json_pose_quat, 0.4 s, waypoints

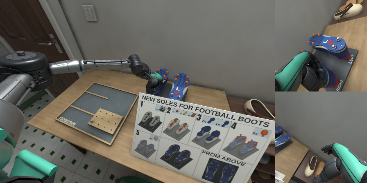R 481 -335 550, 0 0 -100, 100 0 0, 96, tips 15 -12 123, 21 106 124, 4 106 125, -13 107 122, -28 104 102. L 558 102 133, -1 0 -100, -79 61 1, 3, tips 17 -33 106, 18 -60 108, 6 -44 68, -10 -40 60, -21 -40 55. Base. Head 20 39. Camera 128 30 555, 66 27 -71, 34 -94 -4
{"right": {"position": [0.481, -0.335, 0.550], "rotation": [0.002, -0.706, -0.708, 0.001], "gripper": 0.096, "thumb": [0.015, -0.012, 0.123], "index": [0.021, 0.106, 0.124], "middle": [0.004, 0.106, 0.125], "ring": [-0.013, 0.107, 0.122], "little": [-0.028, 0.104, 0.102]}, "left": {"position": [0.558, 0.102, 0.133], "rotation": [0.003, 0.442, -0.897, -0.002], "gripper": 0.003, "thumb": [0.017, -0.033, 0.106], "index": [0.018, -0.060, 0.108], "middle": [0.006, -0.044, 0.068], "ring": [-0.010, -0.040, 0.060], "little": [-0.021, -0.040, 0.055]}, "base": [0.000, 0.000, 0.000], "head": [0.349, 0.681]}

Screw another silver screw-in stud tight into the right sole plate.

{"right": {"position": [0.480, -0.335, 0.551]}, "left": {"position": [0.558, 0.100, 0.132], "rotation": [0.001, 0.171, -0.985, 0.002], "gripper": 0.000, "thumb": [0.018, -0.042, 0.102], "index": [0.020, -0.049, 0.102], "middle": [0.006, -0.044, 0.064], "ring": [-0.010, -0.041, 0.058], "little": [-0.021, -0.040, 0.053]}}
